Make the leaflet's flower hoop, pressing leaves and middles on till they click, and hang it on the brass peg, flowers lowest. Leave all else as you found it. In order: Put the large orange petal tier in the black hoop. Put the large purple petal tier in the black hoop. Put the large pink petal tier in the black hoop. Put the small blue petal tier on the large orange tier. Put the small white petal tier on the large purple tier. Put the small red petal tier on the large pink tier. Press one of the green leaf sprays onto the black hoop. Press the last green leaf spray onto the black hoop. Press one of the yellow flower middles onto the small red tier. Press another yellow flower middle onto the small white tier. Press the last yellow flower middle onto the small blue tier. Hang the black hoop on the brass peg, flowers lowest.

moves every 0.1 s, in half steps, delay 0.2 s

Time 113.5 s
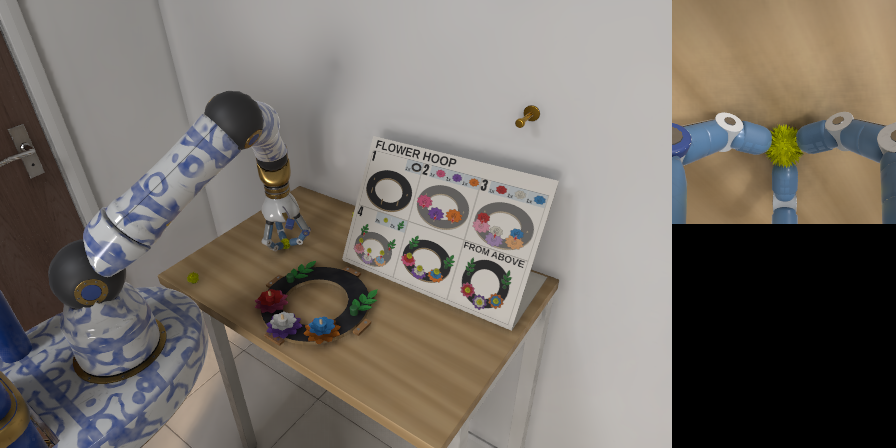C534 R456694515500600500401500517020t500482632i516509632m485509632e454584449

R499444472502512501500
R500444448499522502500t500512492i483491487m515489488
R499462428497530501500i482491486m516489487e485450442
R499486416497534501500t500513491i481490485m516489486
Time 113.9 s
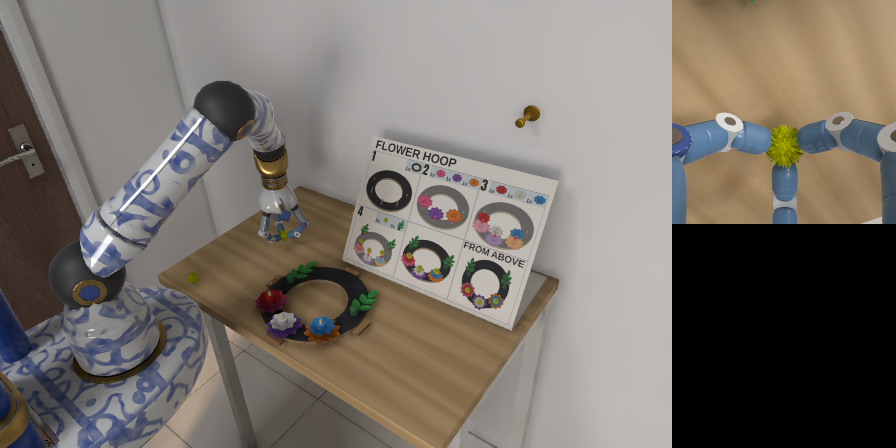C534 R455684509500600501403500526020t500482632i516509632m485509632e451575441

R499496411499536502500
R497498410500536500500
R497498410500536500500m516488486
R498498413497536501500
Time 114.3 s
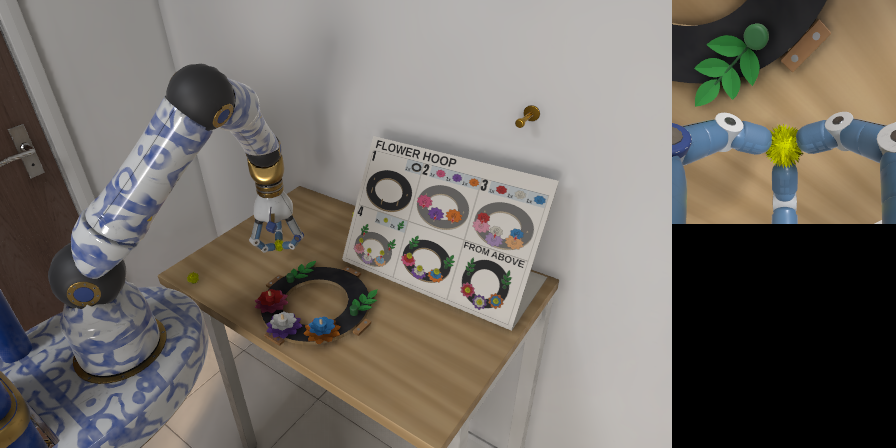C534 R455682493500600501412499547020t500482632i516509632m485509632e448568432

R499498416497536501500i481491485
R498498422499532502500
R499498436499526502500
R501498455497518501500
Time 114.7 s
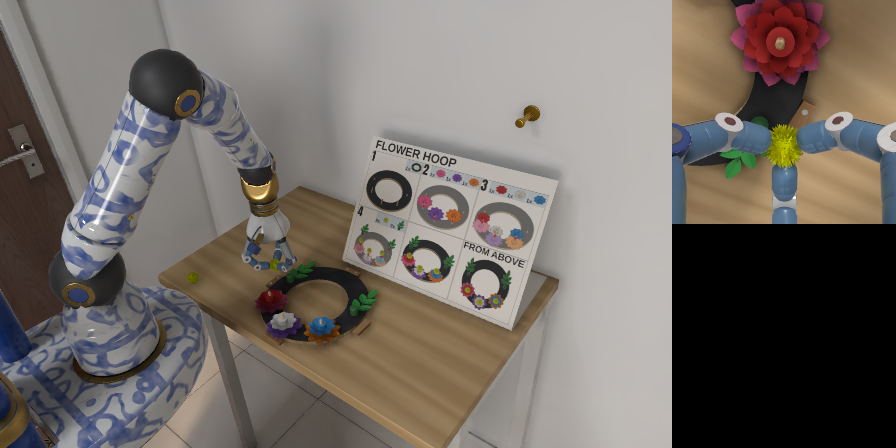C534 R454682474501600501427500569020t500482632i516509632m485509632e440559422

R500500478497510501500
hold
hold
hold
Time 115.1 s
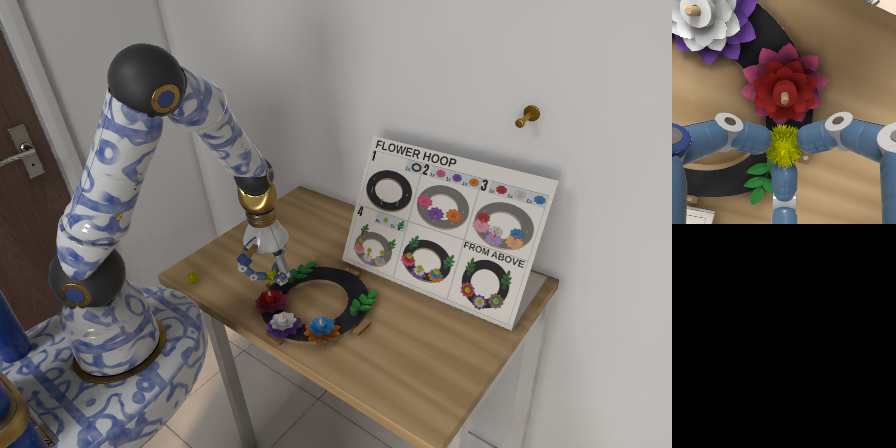C534 R454681466500600501436500577020t500482632i516509632m485509632e436556417

R492500485
R487500468
R490506472
R494512486
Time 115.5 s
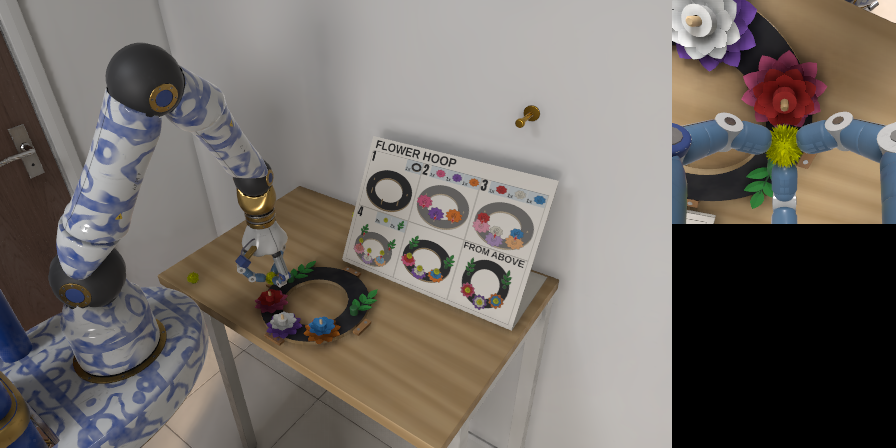C534 R453682463500600500436500577020t500482632i516509632m485509632e434555416

R497516494
R499516497
R500516500m515488487
R500518500
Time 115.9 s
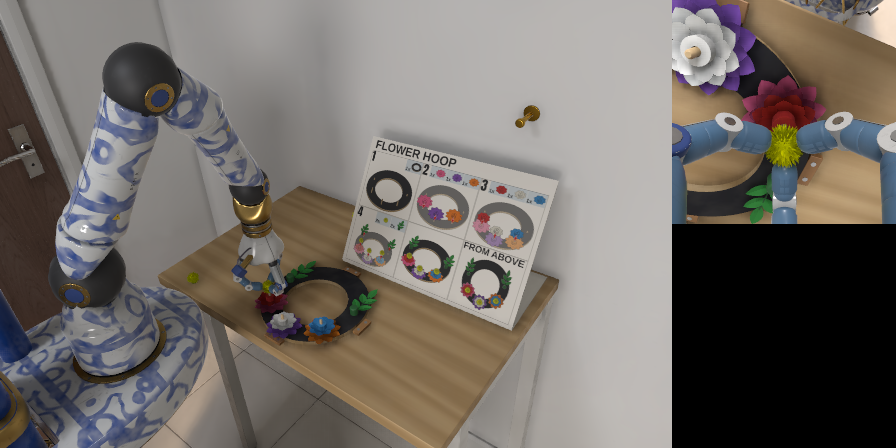C534 R452684461500600500436500577020t500482632i516509632m485509632e435555416

R500518500
R500518500
Rt500514490i480489484m519489484
Rt500516490i478488483m521488483
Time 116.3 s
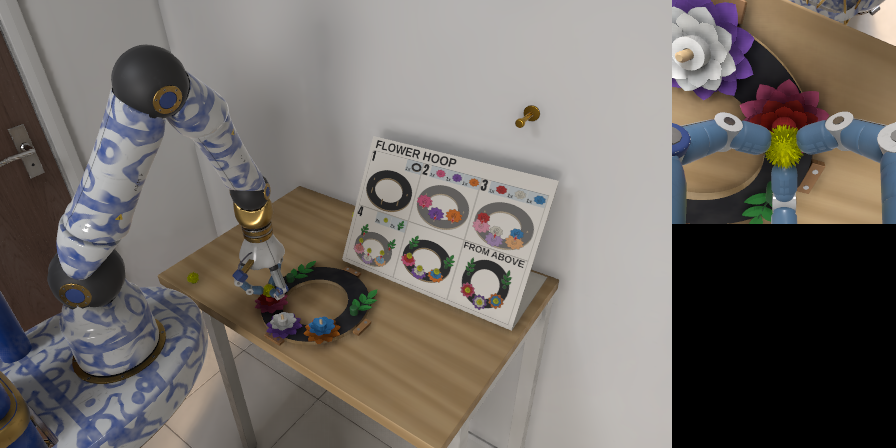C534 R452687461500600501436500577021t500481631i516509631m484509631e437557418

R501506498t500517489i478488482m522487482
R499496497
R498496499
Ri477487481
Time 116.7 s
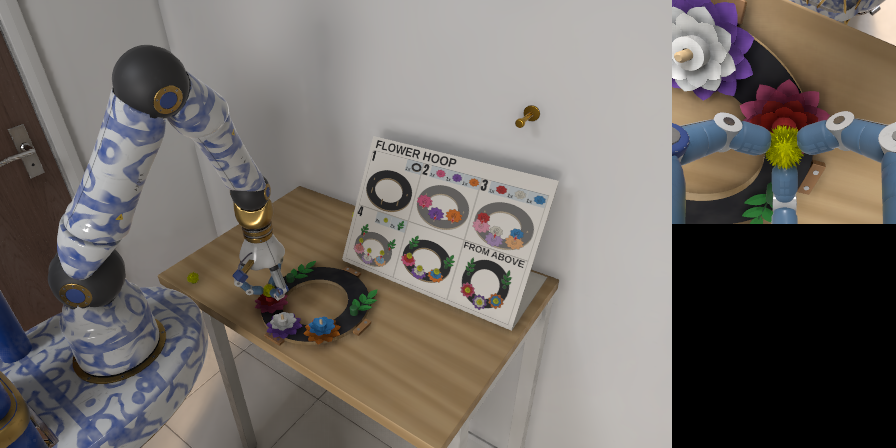C534 R452687461500600500436500577021t500482631i516509631m485510631e437557418

R500498500
Rt500516489i478488482m521487482
Ri479489483m520488483
R500494500t500515489m519488483
R500492500t500515490i480489484m519488484
R500492500t500514490
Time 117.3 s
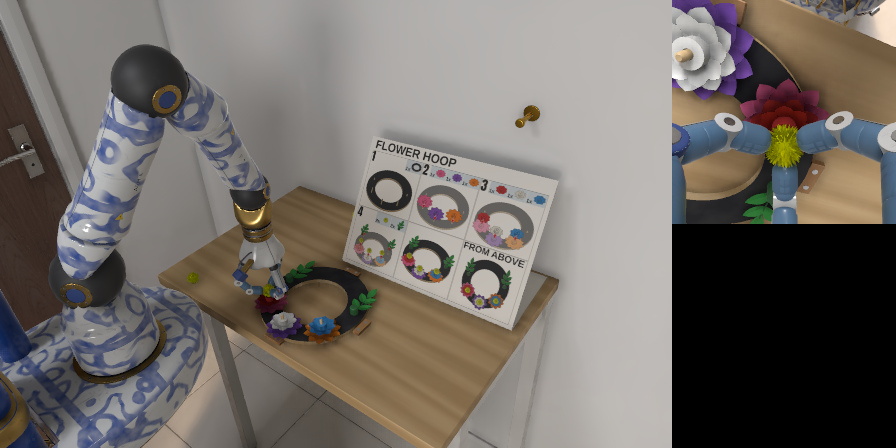C534 R452686461500600500436500577021t500482632i516509632m485509632e436556418

Rm518489484
Rt500514490i481490485m518489485
hold
R499500502t500511493i485492490m514492490
R499504502t500504498i495497497m505497497
R498508499t500499500i501500500m499500500
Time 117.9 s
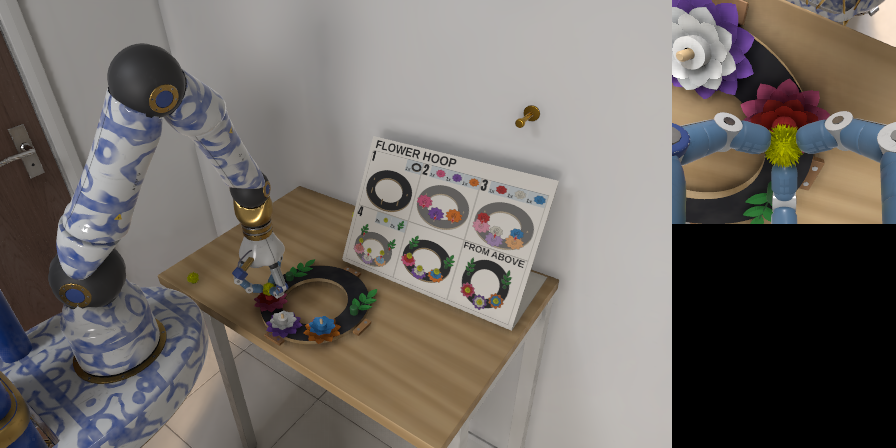C534 R452685461500600500436500577021t500481632i516508632m485509632e436556417

R500504500t500498500i501501500m499501500
R500494500t500497500i502501500m498501500
R497476501t500497500i502502500m497502500
R488460505500504500500t500494500i505503500m494503500
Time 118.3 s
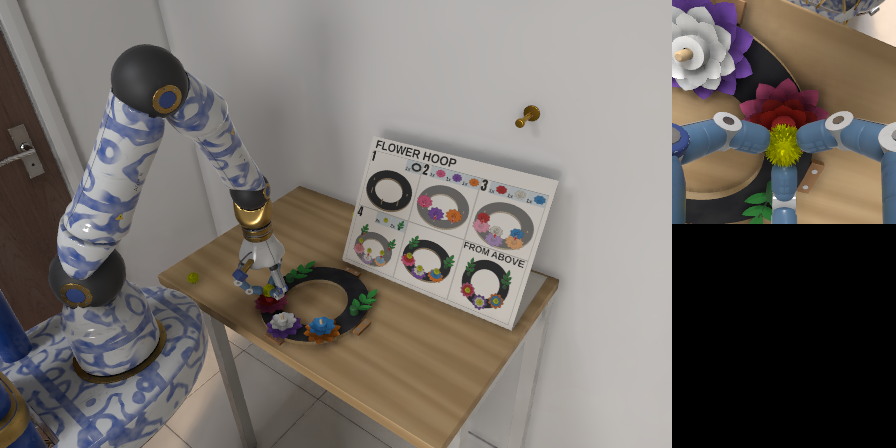C534 R452686461500600500436500576022t500480632i517509632m484509632e436556418

R463462519500514500500t500490500i509506500m490506500
R439474536500526500500t500490501i509506501m490505501
R422488545499532502500m493504501e468488531
R416496549499534502500e476494537
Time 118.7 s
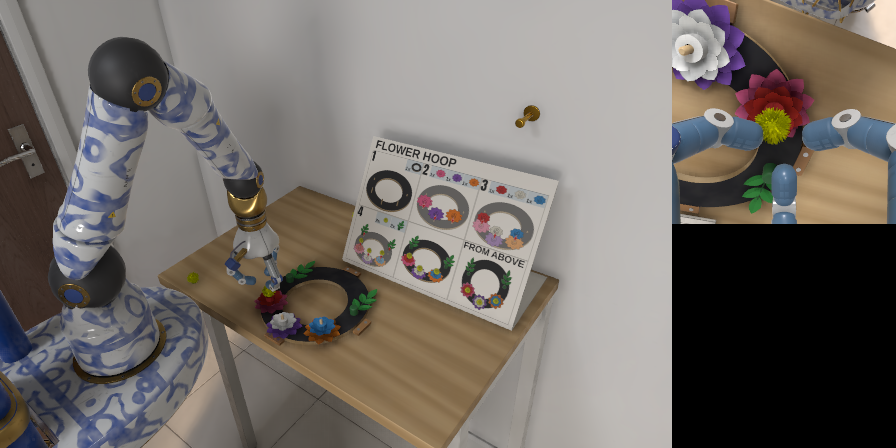C534 R447679464501600501441500581038t500472632i523513632m477513632e427551418

R415500550499534502500e478498543
R413502550499534502500e478500543
R416504549500534500500e481504544
R419508548500536500500e484508548
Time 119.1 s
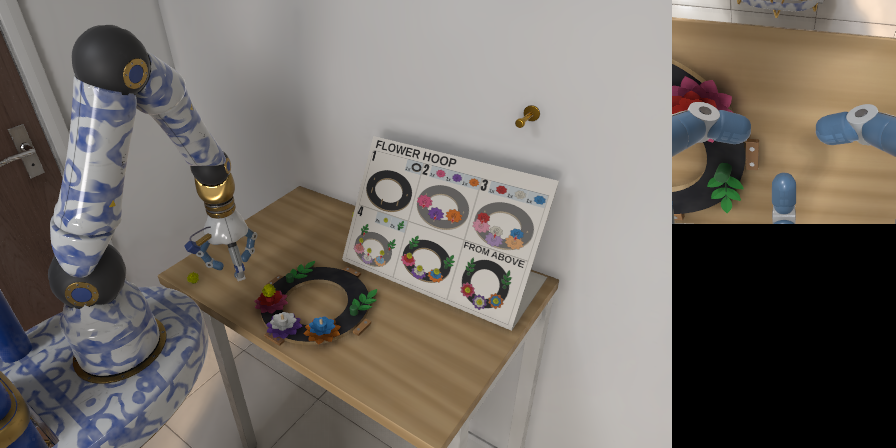C534 R429678474501600500464500593049t500467633i528516633m472516633e421550427

R423520543499534502500e488514557
R433530537501530503500e493518562
R451532529502524501500e495518554
R467526519500518500500
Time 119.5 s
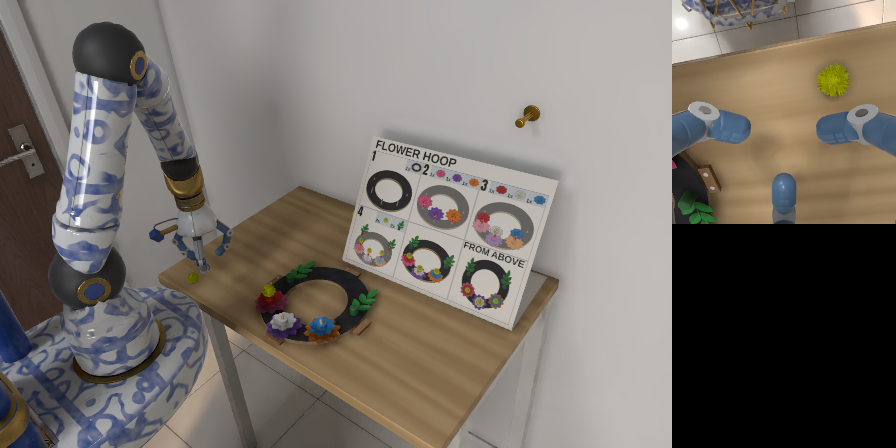C534 R413680483501600499486501599049t500467633i528516633m472516633e418552436

R484514510
hold
R500500500
hold
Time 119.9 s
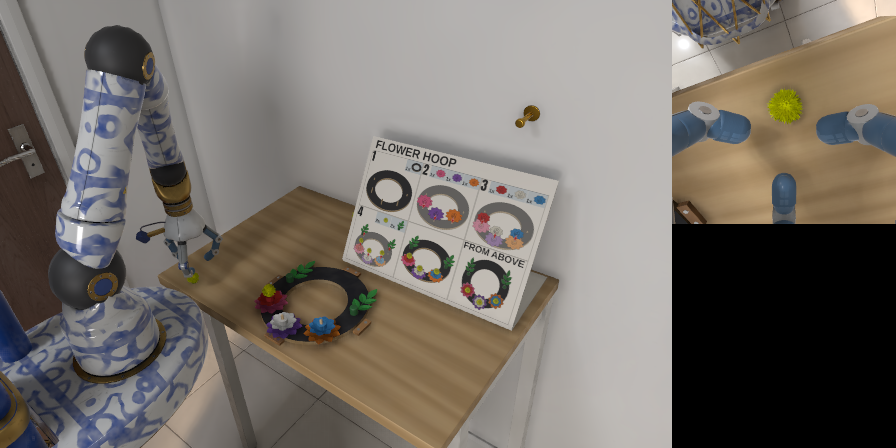C534 R406686488500600499499501600049t500467633i528516633m472516633e417555445

R500500500t500503500i498499500m502499500
R496508495t500505500i496498500m504498500
R492516494502502501500
R489522494i495497500m505497500
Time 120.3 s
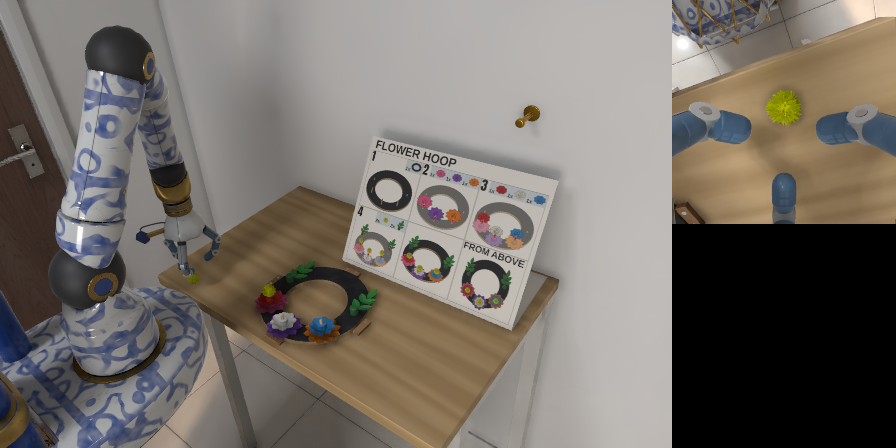C534 R405686488500600500499500600047t500468633i527516633m473516633e417555445

R491526495t500504500i496497500m504497500
R493526496t500504499i497498499m503498499
R496522498t500508497i493496496m507496496
R499518497t500501499i498499499m502499499
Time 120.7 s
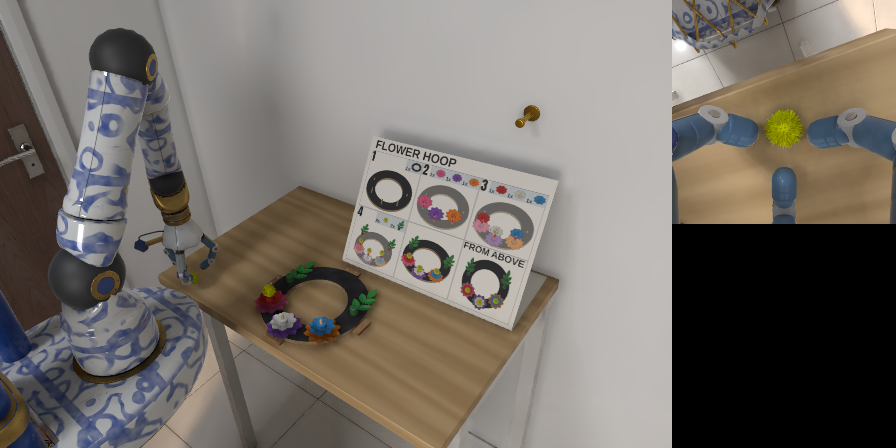C534 R403692487499600500500500600034t500474633i522512633m478512633e417558450

R500514500t500503498i494497497m506496497
R500506500t500498501i502502502m497501502
Rt500499501
hold
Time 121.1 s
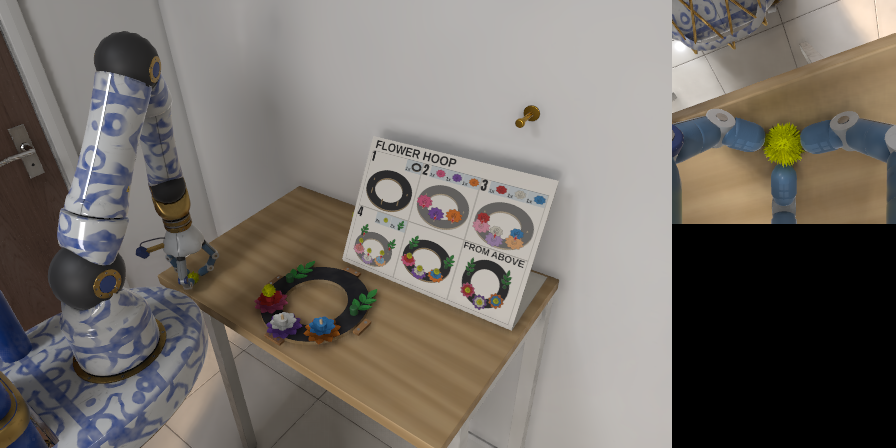C534 R403695487499600500500500600026t500478631i517510630m483510630e416559453

Ri502501501
Rt500503500i498498500m502499500
Rt500506500i496497500m504498500
hold
R500500500t500504500i496498500m504498500
